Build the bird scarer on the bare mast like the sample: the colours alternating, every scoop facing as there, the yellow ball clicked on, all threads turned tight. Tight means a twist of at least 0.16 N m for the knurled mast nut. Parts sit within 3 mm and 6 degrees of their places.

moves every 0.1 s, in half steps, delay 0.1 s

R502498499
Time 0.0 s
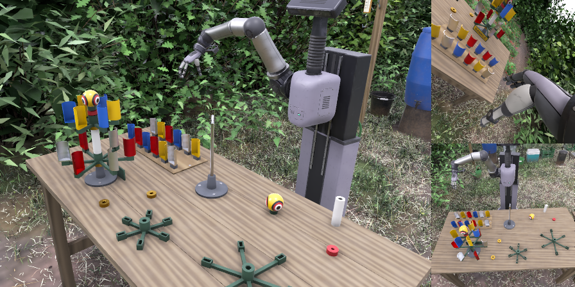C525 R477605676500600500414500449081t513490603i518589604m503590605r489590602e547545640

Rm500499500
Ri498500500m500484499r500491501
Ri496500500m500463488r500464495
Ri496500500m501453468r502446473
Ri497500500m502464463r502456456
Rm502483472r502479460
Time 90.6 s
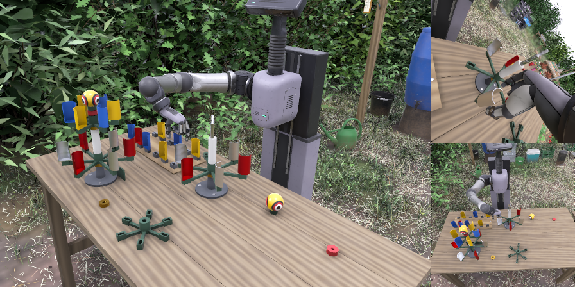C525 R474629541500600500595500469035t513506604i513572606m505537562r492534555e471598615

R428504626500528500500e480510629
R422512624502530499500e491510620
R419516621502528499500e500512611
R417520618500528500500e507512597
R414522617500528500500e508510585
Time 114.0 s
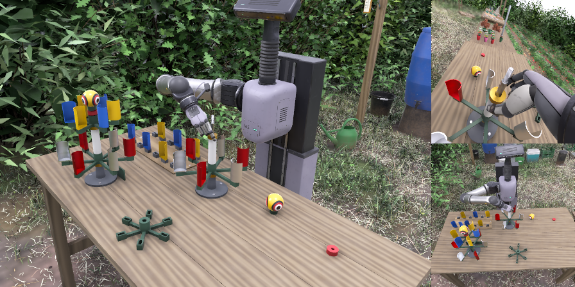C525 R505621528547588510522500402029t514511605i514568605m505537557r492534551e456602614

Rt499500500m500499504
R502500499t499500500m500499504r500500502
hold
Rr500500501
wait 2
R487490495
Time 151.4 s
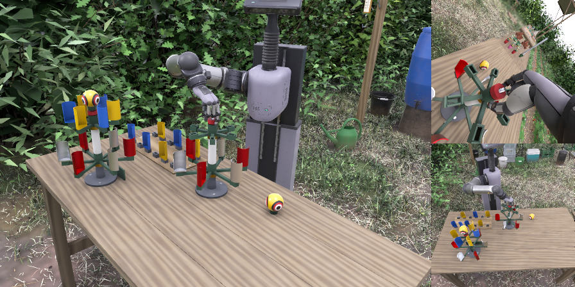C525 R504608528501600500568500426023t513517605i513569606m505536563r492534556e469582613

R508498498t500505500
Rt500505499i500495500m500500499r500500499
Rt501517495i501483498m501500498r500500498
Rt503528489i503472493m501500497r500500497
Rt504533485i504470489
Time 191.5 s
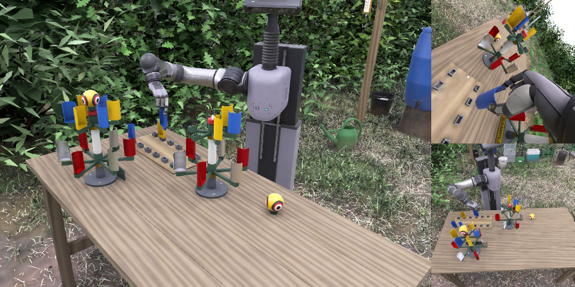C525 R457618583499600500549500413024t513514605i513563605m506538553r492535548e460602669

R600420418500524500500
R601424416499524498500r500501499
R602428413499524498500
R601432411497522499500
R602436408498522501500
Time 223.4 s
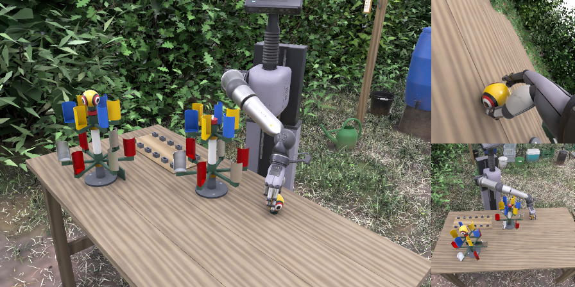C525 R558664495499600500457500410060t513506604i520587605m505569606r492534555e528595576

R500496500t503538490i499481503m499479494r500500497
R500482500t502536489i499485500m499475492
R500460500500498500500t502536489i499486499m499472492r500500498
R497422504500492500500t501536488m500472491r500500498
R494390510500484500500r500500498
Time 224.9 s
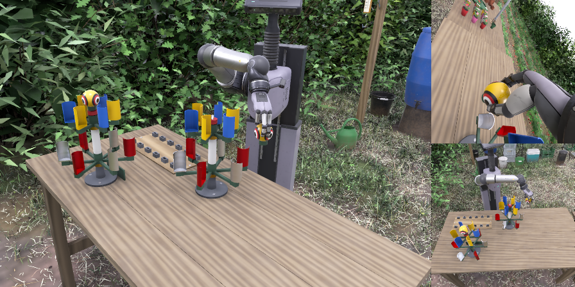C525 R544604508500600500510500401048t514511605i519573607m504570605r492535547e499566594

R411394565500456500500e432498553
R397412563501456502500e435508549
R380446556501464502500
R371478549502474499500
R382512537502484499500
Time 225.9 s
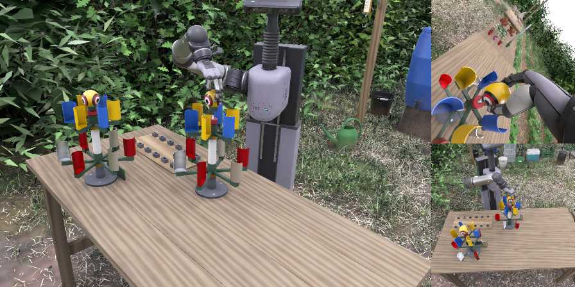C525 R506588528501600500548499412048t513511605i519573607m504570605r492536547e474572613

hold
Rt500537487r500501500
hold
hold
hold
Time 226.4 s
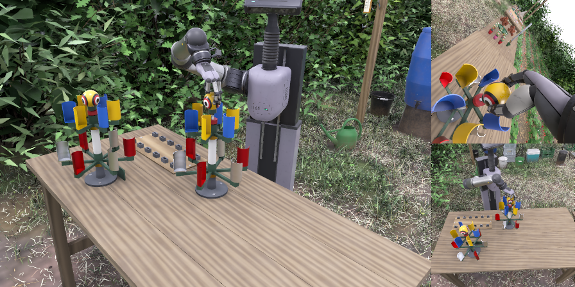C525 R505589528500600500547500412048t512511605i519573607m504570605r492536547e473573613

R504498500
R506498499
hold
hold
hold
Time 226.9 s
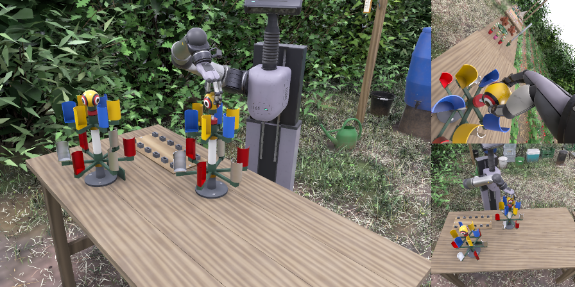C525 R505589527500600500547500412048t511511604i519573607m504571605r492536547e473573613

hold
R504504505497500504500
R506512508495502504500
R506520508495502504500
R504524505
R503524501
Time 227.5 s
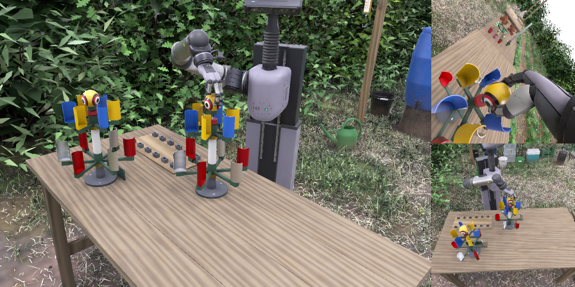C525 R506591528498600498547499412048t511511604i519573607m504571605r492536547e472573615

R502520499t503537488
R503516501
R503514501
R503520501
R503524501
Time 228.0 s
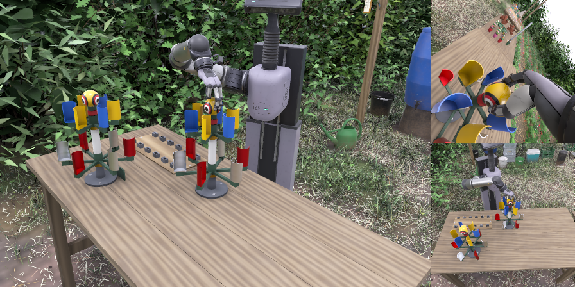C525 R506594528498600497547498412048t510511604i519573607m504571605r492536547e471574615

R502530499
R502534499t506538487m501476493
R501538497
R501542497
hold
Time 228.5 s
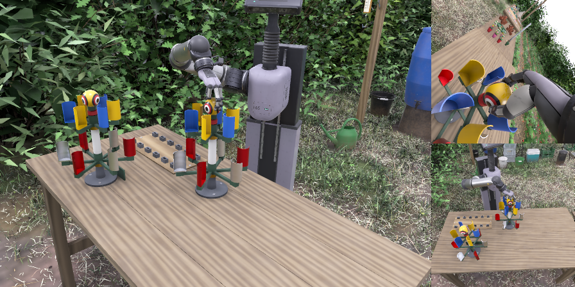C525 R506595529498600495546497411048t510511604i519573607m505572605r492536547e470575616

hold
R502540495507498501500
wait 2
R502528495
R502516495t505529493i499490500m500480496
R503504496t501510499i500497500m500493500e501506493
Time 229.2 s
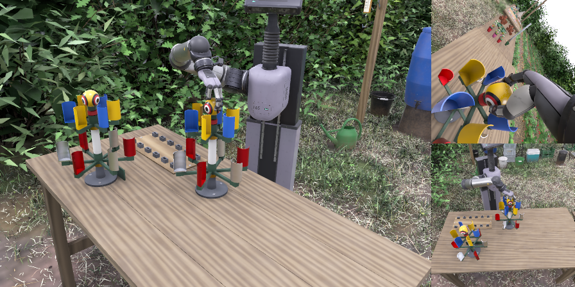C525 R506595529498600495546497411048t510512604i519573607m505572605r492536547e470575616

R503496496t500499500i500501500m500501500
R504494498t499498499i500502500m500502500
Rt500497500i500503501m500503500
Rt500497500i500504500m500504500
Rt501484500i500508499m500511500r500499504
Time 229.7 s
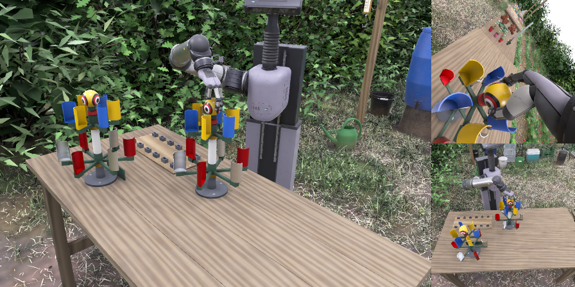C525 R506594528498600498547499412055t510508603i520577607m505575605r492536547e471575615

Rt502487501i500509498m500507501r500497505
Rt502491500i500508497r500498506
Rt502499500r500499505
R503496501i500501500r500500504
R503480501i501500500
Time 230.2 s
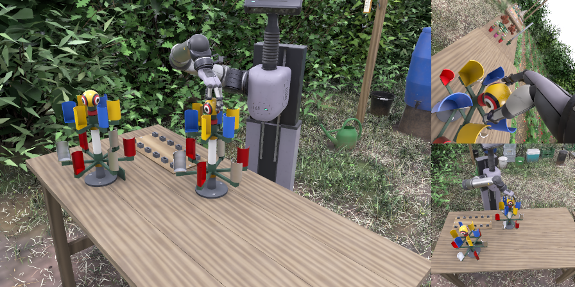C525 R506594528498600498547499412075t512496604i519585606m505582606r492534554e471575615

R503460501i500498499
R503436501i500497500
R502420508
R492414539
R483422575
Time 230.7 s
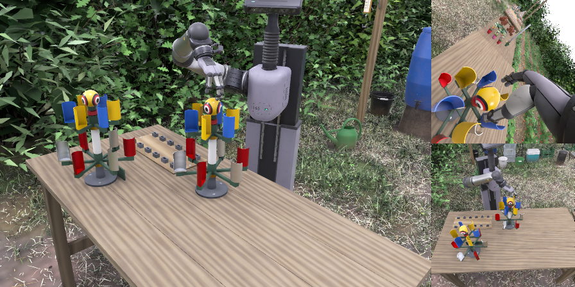C525 R505583529498600498547499412074t512496604i520582606m505582606r492534555e474571614

R472438613e466496576
R469454633
R471476628
R477496609
R487512570
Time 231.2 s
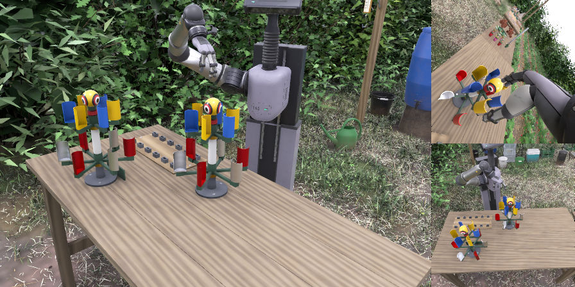C525 R499572553498600497547499412074t512496604i520582606m505582606r492534555e468569629

R496520538
R500518513
hold
hold
hold
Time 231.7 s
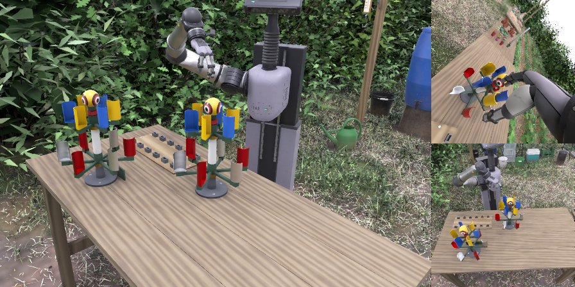C525 R498575560498600498547499412074t512496604i520582606m505582606r492534555e464573638

hold
hold
hold
hold
hold
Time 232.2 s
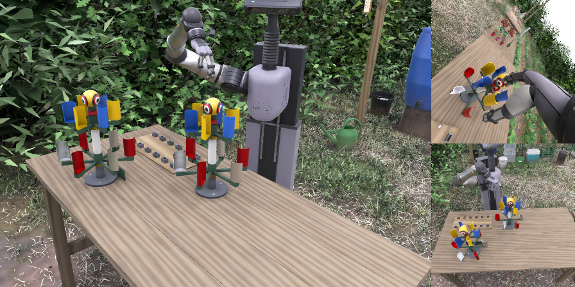C525 R498576560498600498547499412074t512496604i520582606m505582606r492534555e464573638

hold
hold
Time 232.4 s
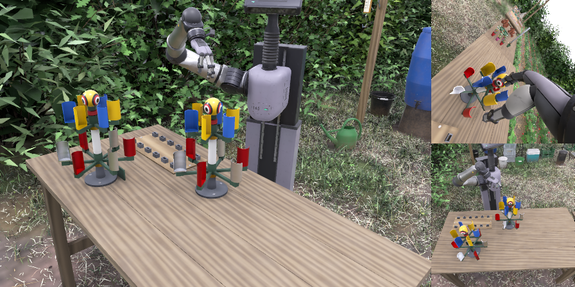C525 R498576560498600498547499412074t512496604i520582606m505582606r492534555e464573638

hold
hold
hold
hold
hold
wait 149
done
